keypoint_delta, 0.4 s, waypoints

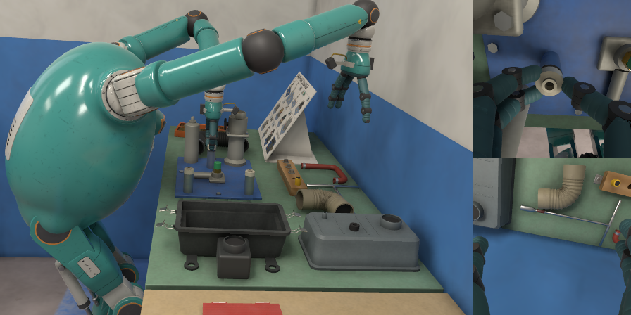R 308 271 1242, 0 100 0, -34 0 94, 126, tips 0 -75 146, 12 74 147, -12 74 147. L -47 484 1545, 1 100 1, 9 1 -100, 17, tips 0 17 145, 12 -18 146, -12 -16 146. Base. Camera 572, 2 32 95, 100 -7 0

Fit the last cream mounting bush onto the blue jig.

R500500500t500500500i500500500m500500500 L500510500499501515502501486t500486495i500512496m500511496 B500500500
